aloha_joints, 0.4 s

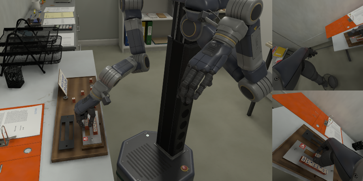R joints -65 35 36 71 -49 -80 56, 492 52 798, -4 2 -100, 90 -43 -4, 2, tips 15 35 125, 16 60 126, 7 44 67, -10 41 59, -21 41 54. L joints -87 -67 146 114 81 -112 3, 322 430 1111, 0 0 -100, -100 0 0, 96, tips 15 12 123, 21 -106 124, 4 -106 125, -13 -107 122, -28 -104 102. Torso joints 576. Base. Camera 810 773 1461, -53 -66 -54, -79 61 4
[-1.524, -1.162, 2.547, 1.993, 1.407, -1.956, 0.057, 1.00, 0.015, 0.012, 0.123, 0.021, -0.106, 0.124, 0.004, -0.106, 0.125, -0.013, -0.107, 0.122, -0.028, -0.104, 0.102, -1.143, 0.606, 0.636, 1.245, -0.848, -1.396, 0.977, 0.02, 0.015, 0.035, 0.125, 0.016, 0.060, 0.126, 0.007, 0.044, 0.067, -0.010, 0.041, 0.059, -0.021, 0.041, 0.054, 0.576, 0.000, 0.000, 0.000]

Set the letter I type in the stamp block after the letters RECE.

[-1.524, -1.162, 2.548, 1.994, 1.408, -1.956, 0.058, 1.00, 0.015, 0.012, 0.123, 0.021, -0.106, 0.124, 0.004, -0.106, 0.125, -0.013, -0.107, 0.122, -0.028, -0.104, 0.102, -1.143, 0.607, 0.636, 1.244, -0.847, -1.396, 0.977, 0.08, 0.015, 0.030, 0.125, 0.016, 0.063, 0.126, 0.007, 0.043, 0.067, -0.010, 0.041, 0.059, -0.021, 0.041, 0.054, 0.576, 0.000, 0.000, 0.000]
